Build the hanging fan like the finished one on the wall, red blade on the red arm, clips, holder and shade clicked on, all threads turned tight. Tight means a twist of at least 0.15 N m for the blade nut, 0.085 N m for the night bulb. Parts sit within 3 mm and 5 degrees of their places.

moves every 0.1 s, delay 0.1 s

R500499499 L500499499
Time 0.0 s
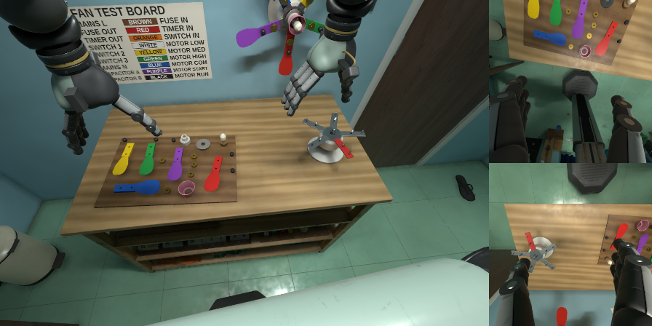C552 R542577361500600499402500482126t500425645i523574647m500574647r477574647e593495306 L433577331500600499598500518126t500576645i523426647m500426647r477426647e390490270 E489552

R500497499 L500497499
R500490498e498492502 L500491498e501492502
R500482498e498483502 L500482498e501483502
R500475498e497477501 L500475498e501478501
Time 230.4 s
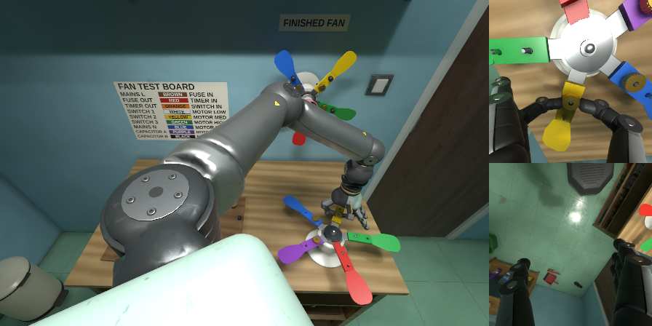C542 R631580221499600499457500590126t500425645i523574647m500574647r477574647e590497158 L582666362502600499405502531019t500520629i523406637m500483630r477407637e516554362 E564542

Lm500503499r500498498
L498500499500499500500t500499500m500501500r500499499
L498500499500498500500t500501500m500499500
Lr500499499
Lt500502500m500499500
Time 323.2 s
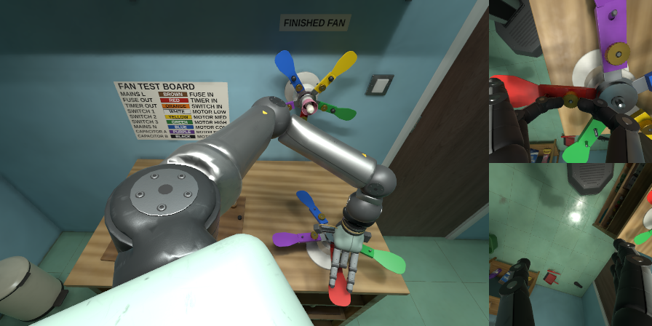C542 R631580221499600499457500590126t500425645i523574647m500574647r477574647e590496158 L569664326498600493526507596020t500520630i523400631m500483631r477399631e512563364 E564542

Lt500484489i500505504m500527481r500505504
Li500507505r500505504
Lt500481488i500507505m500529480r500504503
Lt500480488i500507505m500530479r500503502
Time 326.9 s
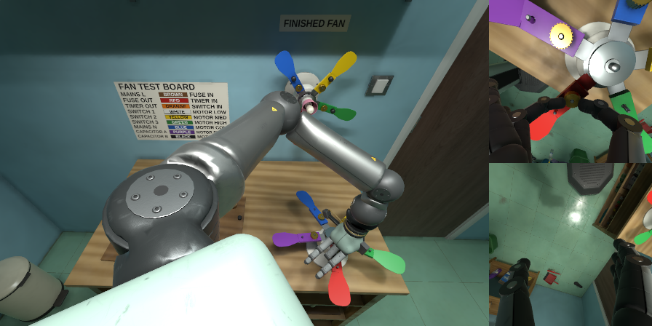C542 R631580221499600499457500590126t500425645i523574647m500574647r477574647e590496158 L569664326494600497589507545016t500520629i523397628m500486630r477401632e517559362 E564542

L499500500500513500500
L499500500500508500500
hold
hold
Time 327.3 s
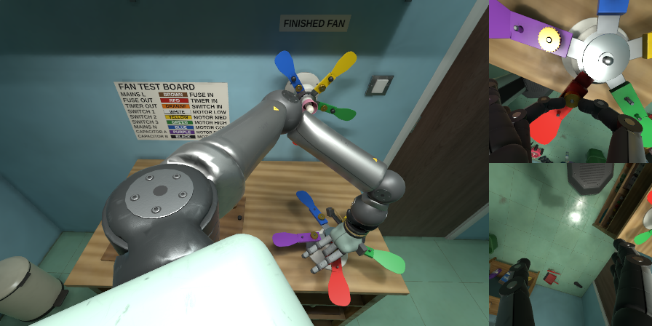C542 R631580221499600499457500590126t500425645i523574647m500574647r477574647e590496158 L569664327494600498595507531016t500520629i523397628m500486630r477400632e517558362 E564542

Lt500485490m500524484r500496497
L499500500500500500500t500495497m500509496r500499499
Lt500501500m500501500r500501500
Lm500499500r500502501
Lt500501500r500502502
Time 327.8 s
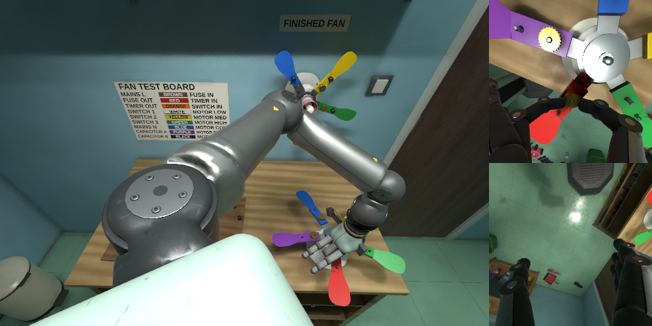C542 R631580221499600499457500590126t500425645i523574647m500574647r477574647e590496158 L569664326494600498595507531017t500520629i523397628m500486631r477400631e517558362 E564542

L499498501t500502500m500498500r500499500
L495489504t500504500m500496500
L490479510500498500500t500507500m500492500r500499499
L477482524500492500500t500507500i500500501m500490500r500499499
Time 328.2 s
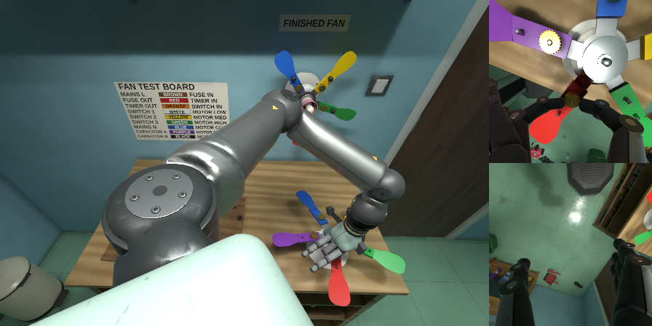C542 R631580221499600499457500590126t500425645i523574647m500574647r477574647e590496158 L568662327494600498595507531020t500522629i523397628m500484630r477400631e516557362 E564542

L465490539500487499500t500504500r500497498
L457497547500484499500i500501501m500496500e447496519
L455500549500483500500r500497497e447497514
L455502547500483500500e447500510
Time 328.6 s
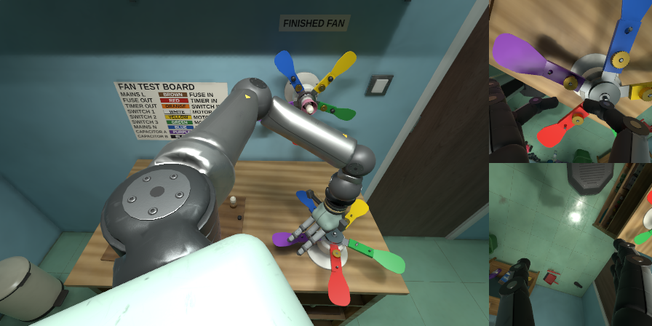C542 R631579221499600500457500590126t500425645i523574647m500574647r477574647e590496158 L555657343495600497588506547035t500527628i523397629m500475631r477399631e498553370 E564542

L454503546500483500500i500498498e445499505
L449504540500483500500e445501502
L446504533501483499500
L440508522501483500500
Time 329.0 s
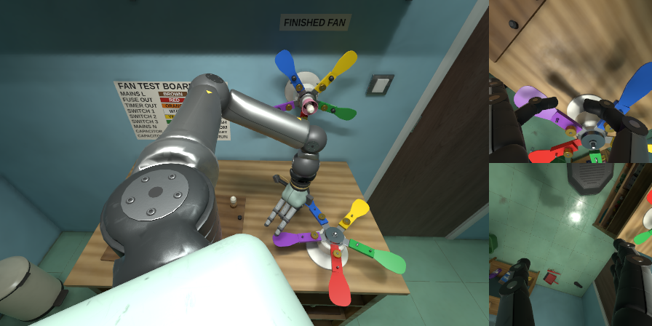C542 R631580221499600499457500590126t500425645i523574647m500574647r477574647e590496158 L535659362496600496574506568035t500527628i523399631m500475631r477398629e473553373 E564542

L437509512500483500500
L436511500500484500500
L437511491501484500500
L438512483501483500500
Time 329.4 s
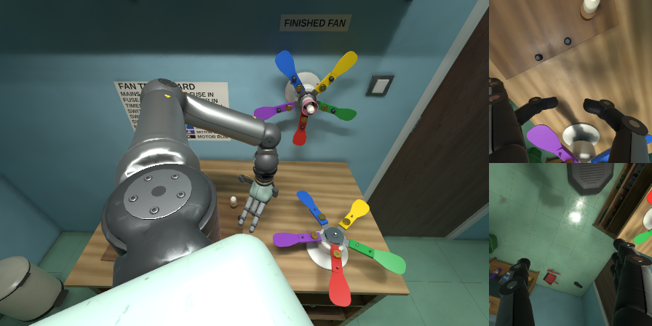C542 R631580221499600499457500590126t500425645i523574647m500574647r477574647e591496158 L509663369498600495554505584035t500527629i523399631m500475631r477398629e447554368 E564542

L440512478500483500500e449497472
L439513476500482500500e450497468
L440513476501480499500e452495463
L440512476501478500500e457491462
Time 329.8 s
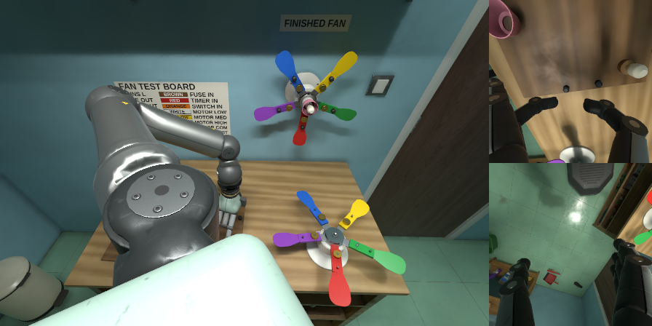C542 R631580221499600499457500590126t500425645i523574647m500574647r477574647e591496158 L482668361499600496530504595035t500527629i523399631m500475631r477398629e424553356 E564542

L440512476500477500500e460491459
L441513476500476500500e464492456
L441513477500476500500e468494456
L445511478500478500500e473494457
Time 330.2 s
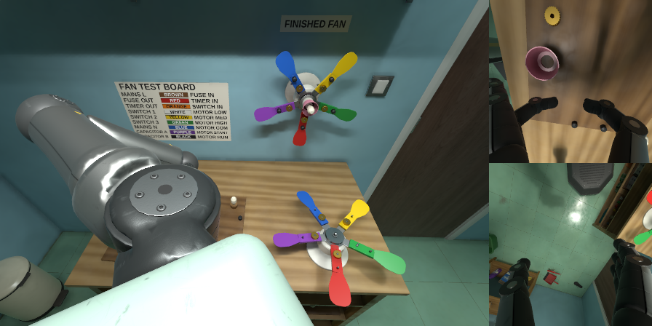C542 R632580221499600499457500590126t500425645i523574647m500574647r477574647e592497159 L457674352500600497496503600035t500527629i523399631m500475631r477398629e406550338 E564542

L451511480500480500500e479496461
L462512484501485500500
L470512487500489500500e493498484
L482512493500493500500e501498502
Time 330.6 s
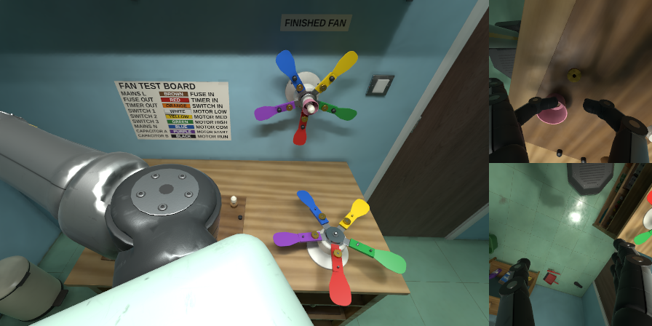C542 R632579221499600499457500590126t500425645i523574647m500574647r477574647e592496159 L436679344501600498467503594035t500527629i523399631m500475631r477398629e396547322 E564542

L491512497e504501510
L497507499
hold
hold
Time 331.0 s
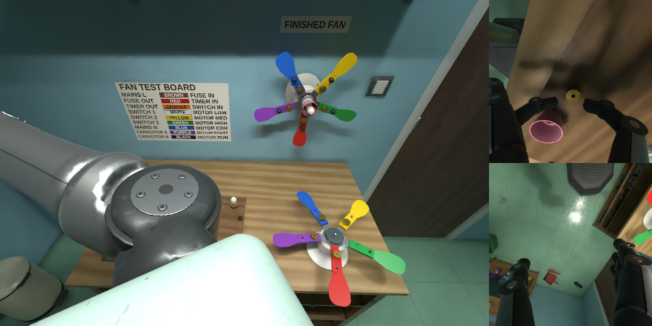C542 R632581221499600499457500590126t500425645i523574647m500574647r477574647e592497159 L430685342501600497461503592035t500527629i523399631m500475631r477398629e397549323 E564542

hold
hold
hold
L500499499
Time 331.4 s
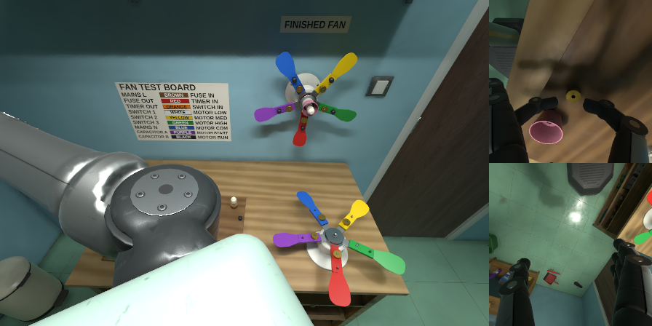C542 R632581221499600499457500590126t500425645i523574647m500574647r477574647e592497159 L430685343501600498461503592035t500527629i523399631m500475631r477398629e397549323 E564542

L501499499
hold
hold
hold
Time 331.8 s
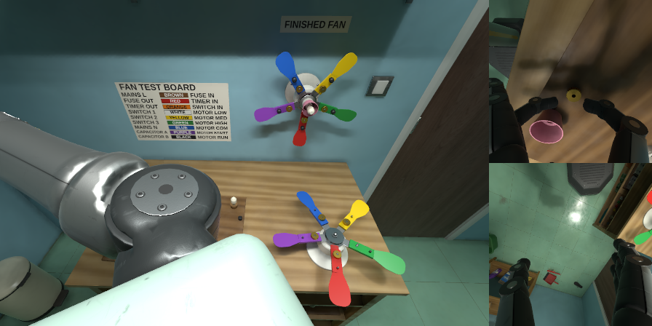C542 R632581221499600499457500590126t500425645i523574647m500574647r477574647e592497159 L431685342501600498461503592035t500527629i523399631m500475631r477398629e397549323 E564542

L500500499
L500502501
L500504502
L500505501
L500505499
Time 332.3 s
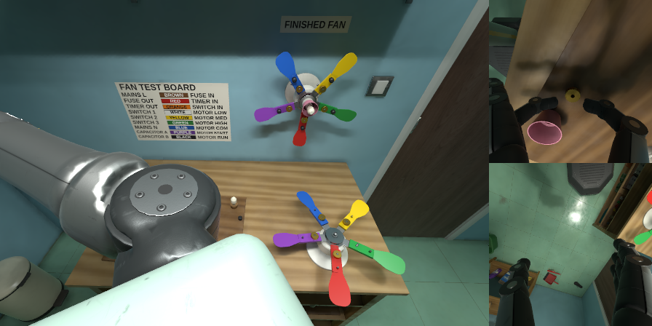C542 R632581221499600499457500590126t500425645i523574647m500574647r477574647e592497159 L431686343501600498461503592035t500527629i523399631m500475631r477398629e397550324 E564542

L499504499
L499504499
L500505499
L500505499
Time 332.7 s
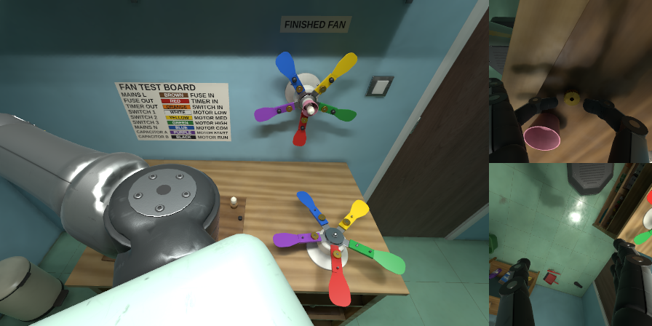C542 R632581221499600499457500590126t500425645i523574647m500574647r477574647e592497159 L431688343501600498461503592035t500527629i523399631m500475631r477398629e398551325 E564542

L500505500e496509493
L499505499e494514486
L499504499e493515483
L500504499e495514486
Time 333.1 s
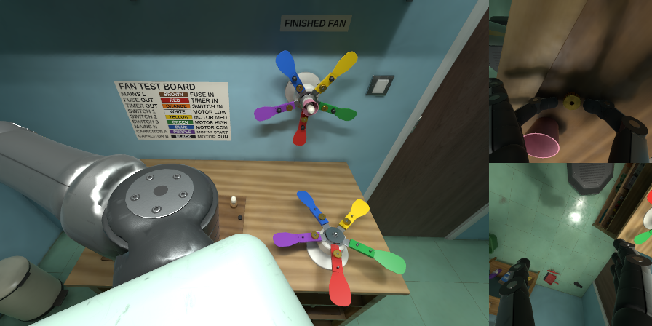C542 R632580221499600499457500590126t500425645i523574647m500574647r477574647e591496159 L431690343501600497461503592035t500527629i523399631m500475631r477398629e396555322 E564542

L500499498t500500501e502497505
hold
hold
hold
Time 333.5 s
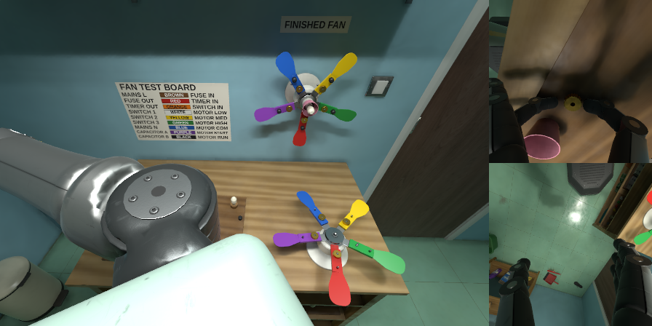C542 R632581221499600499457500590126t500425645i523574647m500574647r477574647e592497159 L431691343501600498461502592035t500527629i523399631m500475630r477398629e396556322 E564542

L499499499
hold
hold
hold
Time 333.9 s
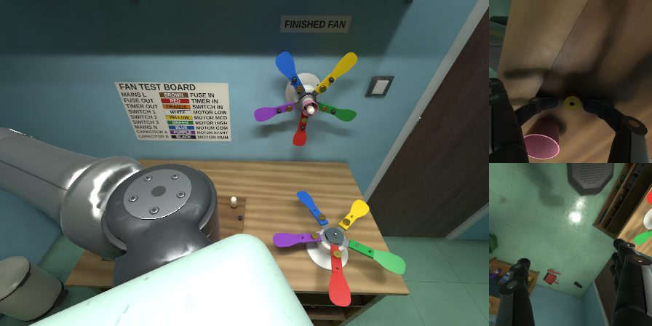C542 R632581221499600499457500590126t500425645i523574647m500574647r477574647e592497159 L431691343501600498461503592035t500527629i523399631m500475630r477398629e396556321 E564542

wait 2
Li500498498
Lt500496500m500504500
L499500499500501500500t500493500m500507500
Lt500490500m500510500
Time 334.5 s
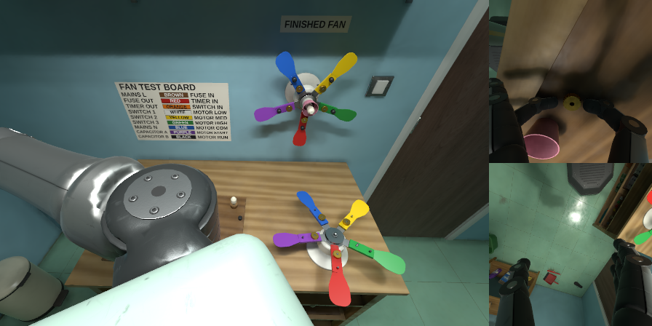C542 R632581221499600499457500590126t500425645i523574647m500574647r477574647e592497159 L431691343501600498461503592034t500527629i523400631m500475630r477398629e396556321 E564542

Lt500490500m500510500
Lt500492500m500505500
Lt500504500m500501499
Lt500503499i500500499m500505497r500503503
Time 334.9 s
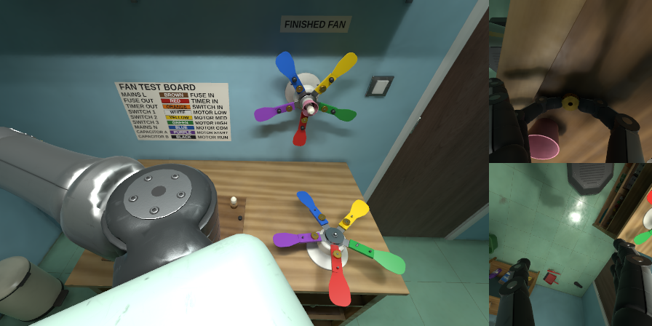C542 R632581221499600499457500590126t500425645i523574647m500574647r477574647e592497159 L431691343501600498462503592019t500519629i523400631m500482632r477398629e396556322 E564542

Lt500503498i500503503m500506496r500506505
Lt500498498i500505504m500507497
Li500505504m500505499r500506505
L500497499i500504503r500506505
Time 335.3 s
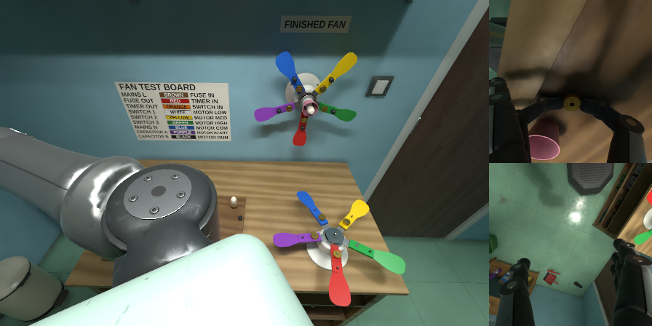C542 R632581221499600499457500590126t500425645i523574647m500574647r477574647e592497159 L431691343501600498462503592019t500522628i523403634m500485629r477402633e396556322 E564542

L500485499t500496499i500504503r500507505
L501471499m500505498
L507456501501502500500r500503502e501461500
L518449503501504500500r500503502e509453511
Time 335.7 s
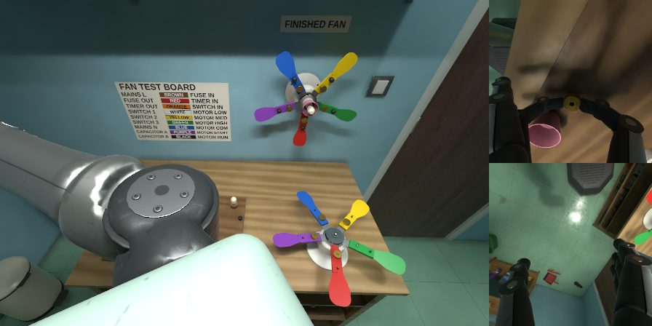C542 R632580221499600499457500590126t500425645i523574647m500574647r477574647e592497159 L431685343501600497462503592019t500521628i523408638m500485631r477409639e396551320 E564542

L538459505500506500500r500504502e518466528
L555476508499507500500e521491538
L563486511500508500500e524511542
L564490512500510500500i500501500r500503502e529518545
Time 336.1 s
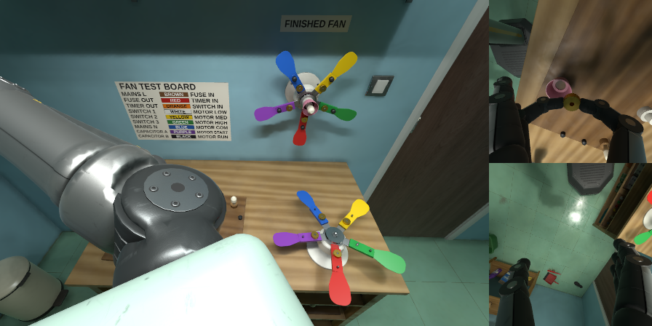C542 R632580221499600499457500590126t500425645i523574647m500574647r477574647e592497160 L446668346501600498470502595019t500521628i523409638m500485631r477414641e402537331 E564542

L565491511500511500500r500504502e535520547
L564491511500511500500i500501501e539521545
L564492511500511500500i500504503r500502501e545522543
L564492511501509500500
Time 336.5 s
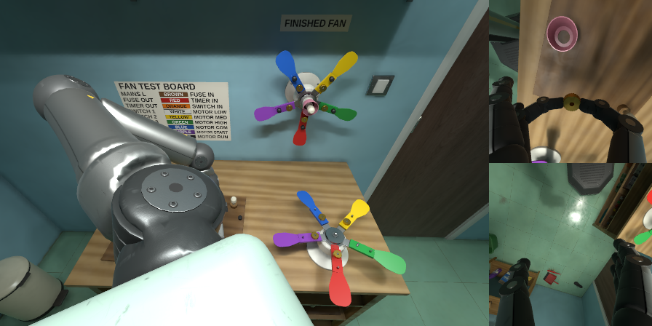C542 R632580221499600499457500590126t500425645i523574647m500574647r477574647e591496159 L475664351500600497485503599019t500521628i523410639m500485631r477417643e416546349 E564542

L565492510501507500500i500501500
L565491510500506500500
L564491510
L564491509i500502501
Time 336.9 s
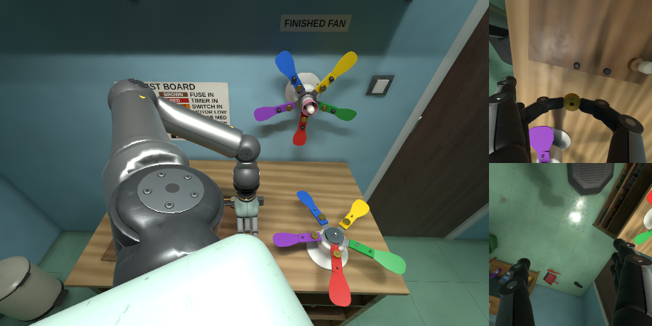C542 R631580221499600499457500590126t500425645i523574647m500574647r477574647e591496159 L502661355500600498496502600019t500521628i523412641m500485631r477417643e439553365 E564542

L565491507i500505503e563508517
L564492503e564505512
L565492498501499500500e566504507
L563494492501498500500e565503502
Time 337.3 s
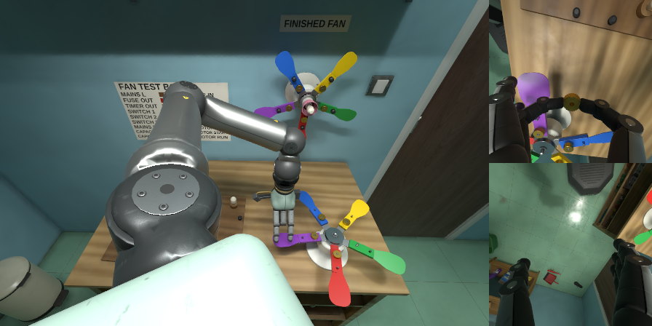C542 R631580221499600499457500590126t500425645i523574647m500574647r477574647e591496158 L531658359500600497497503600019t500521628i523415642m500485631r477417643e465557372 E564542

L563494485501498499500
R499499498 L561495479501498499500
L559496471501497499500
L555497466500497500500e564495482
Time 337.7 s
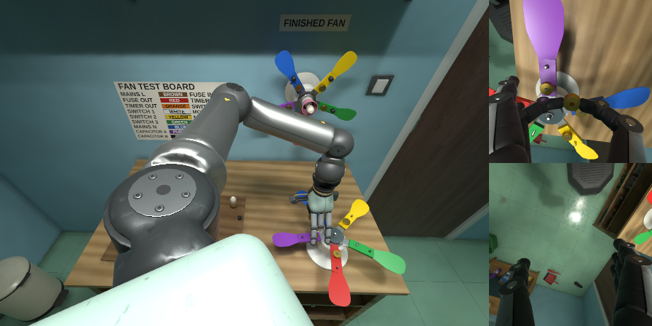C542 R631580221499600499457500590126t500425645i523574647m500574647r477574647e590496158 L558656353500600498494502600019t500521628i523416643m500485631r477417643e492558371 E564542

L549498467500498500500e559494479
L544498471501498499500e549500478
L535501475500497499500e538504480
L528503480500497499500
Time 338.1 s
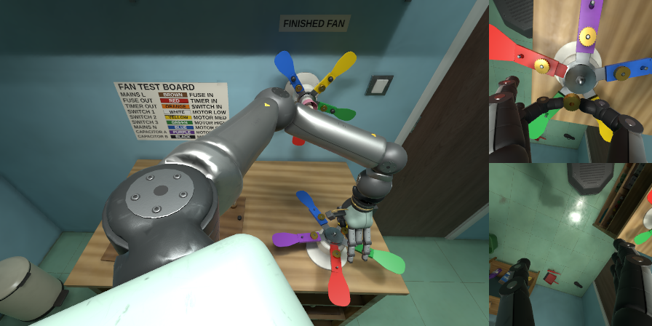C542 R631580221499600499457500590126t500425645i523574647m500574647r477574647e590496158 L580656339500600498490502599019t500521628i523416643m500485631r477418643e515558363 E564542

L517506488
L508507494
L501505498
hold
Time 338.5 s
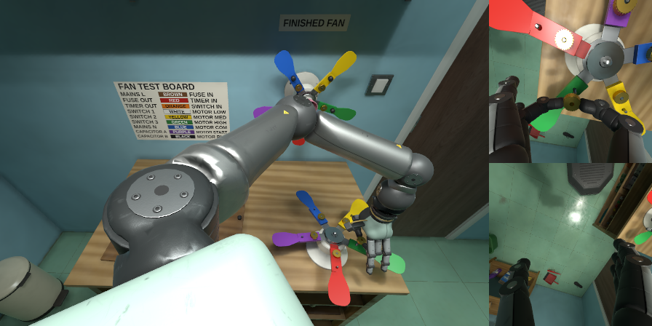C542 R631580221499600499457500590126t500425645i523574647m500574647r477574647e590496158 L589658333500600498487502599018t500521628i523416643m500485631r477417643e524559357 E564542

hold
L499499500
hold
hold
hold
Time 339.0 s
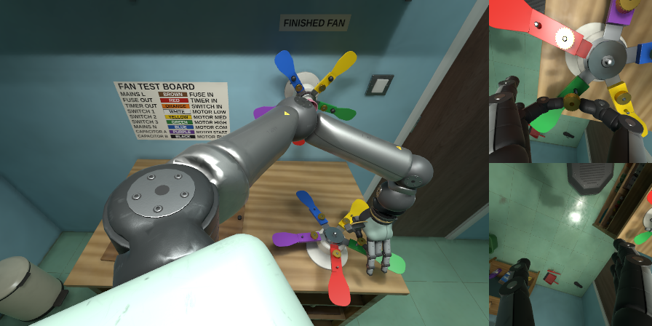C542 R631580221499600499457500590126t500425645i523574647m500574647r477574647e590496158 L589659333500600498488502599018t500521628i523416643m500485631r477417643e525559357 E564542

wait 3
L498499500
hold
hold
Lt500497500i500501500m500506497
hold
hold
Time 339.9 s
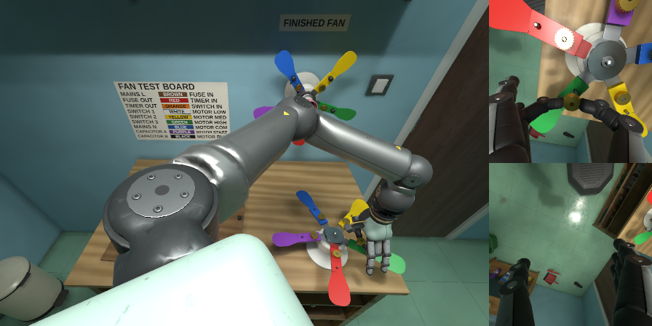C542 R631580221499600499457500590126t500425645i523574647m500574647r477574647e590496158 L589659333501600498488502599018t500521629i523417643m500485631r477417643e524560357 E564542

hold
hold
hold
L498501502
L498503505
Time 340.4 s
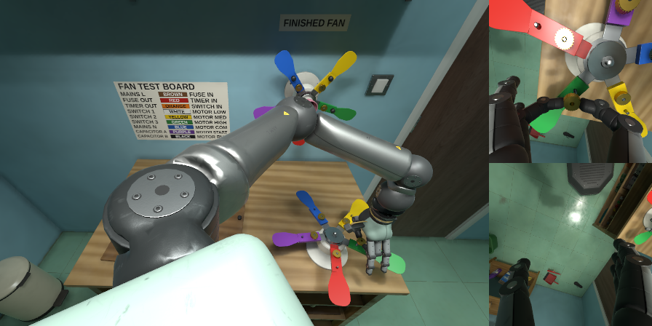C542 R631580221499600499457500590126t500425645i523574647m500574647r477574647e590496158 L589659333500600498488502599019t500521629i523417643m500485630r477417643e524560357 E564542

L498503504
hold
L499499500
hold
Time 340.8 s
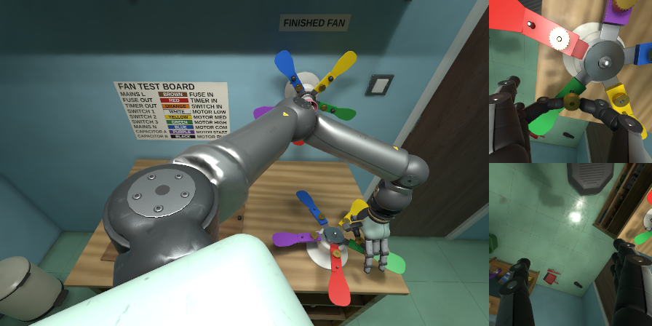C542 R631580221499600499457500590126t500425645i523574647m500574647r477574647e590496158 L589660334500600498488502599019t500521629i523417643m500485630r477417643e524560357 E564542

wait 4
L499500499
L500502499
L500504499
L499504500
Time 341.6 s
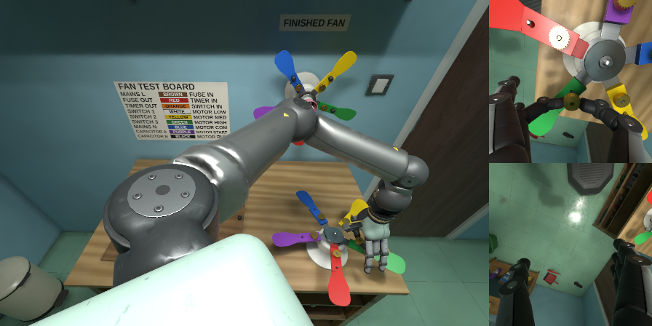C542 R631580221499600499457500590126t500425645i523574647m500574647r477574647e590496158 L589661334500600498487502599019t500521629i523417643m500485630r477417643e524560357 E564542

L499504500
L499505500
L499505499
L498504500
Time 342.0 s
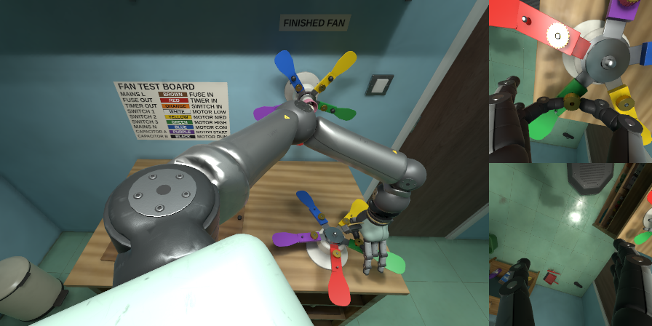C542 R631580221499600499457500590126t500425645i523574647m500574647r477574647e590496158 L589664334500600498487502599019t500521629i523417643m500485630r477417643e524562357 E564542

L499504500
L499504500
L499503499
hold
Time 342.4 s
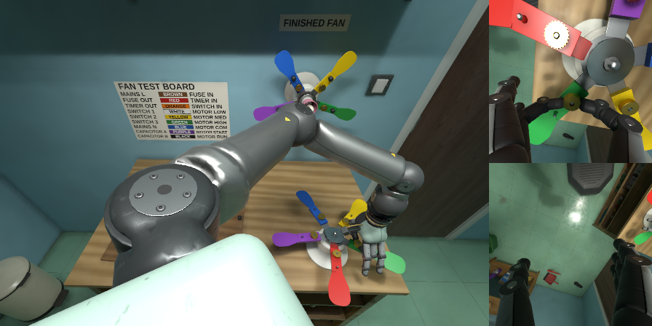C542 R631580221499600499457500590126t500425645i523574647m500574647r477574647e590496158 L589666334500600498488502599018t500521629i523417643m500485630r477418643e525563356 E564542

L499499500
hold
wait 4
L499499500500513500500
L498500500500526500500t500496498i500501500m500505499
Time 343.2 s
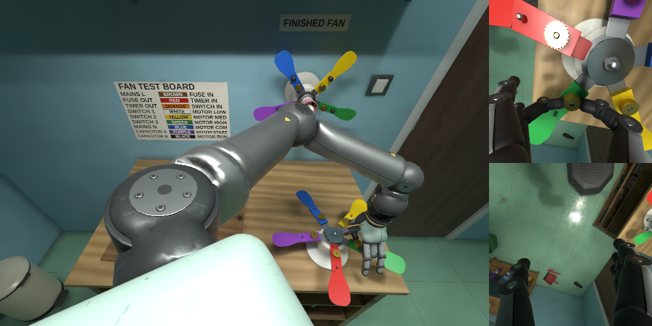C542 R631580221499600499457500590126t500425645i523574647m500574647r477574647e590496158 L589666334500600498488502599018t500521629i523417643m500485630r477418643e525563356 E564542

L498500500501530500500
L498499500501529500500
L498500500500518500500
L499500500500506500500
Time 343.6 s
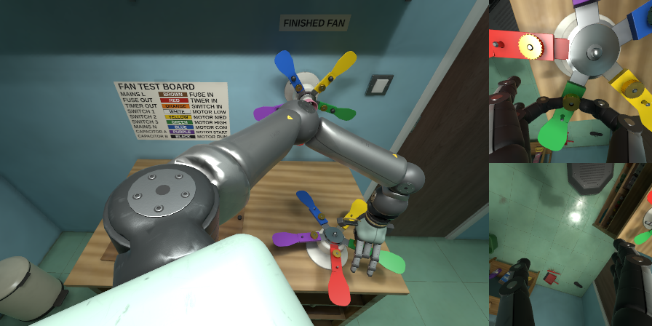C542 R631580221499600499457500590126t500425645i523574647m500574647r477574647e590496158 L589666335500600498528502596018t500520629i523418643m500484631r477417643e526561356 E564542

L499500500500501500500
hold
Lt500498499m500505498
L499500500500499500500t500499500m500502500
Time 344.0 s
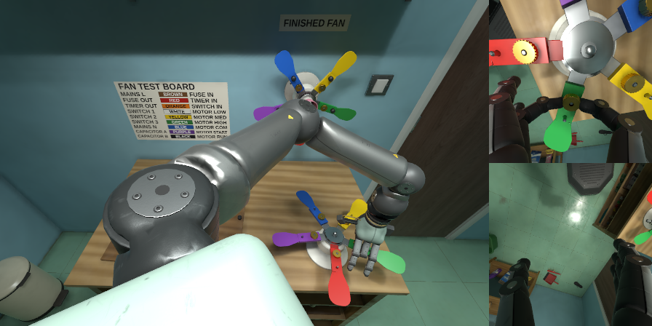C542 R631580221499600499457500590126t500425645i523574647m500574647r477574647e590496158 L589666334500600498534502594018t500520629i523418643m500484631r477418643e526561356 E564542

Lt500501500m500499500
L499499500500499500500
Lt500501500m500499500
Lt500502500m500499500
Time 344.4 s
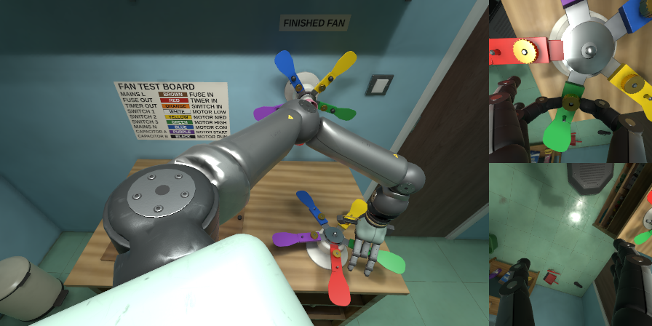C542 R631580221499600499457500590126t500425645i523574647m500574647r477574647e590496158 L589666334499600498532502595021t500521629i523418643m500483631r477418643e526561356 E564542

Lt500504500m500497500
Lt500507500i500493496m500492499r500493496
L499499499500497500500i500489494m500492499r500487492
L499496499499480500500t500503500i500484490r500487491
L499493499499461500500i500487491m500498500r500488491
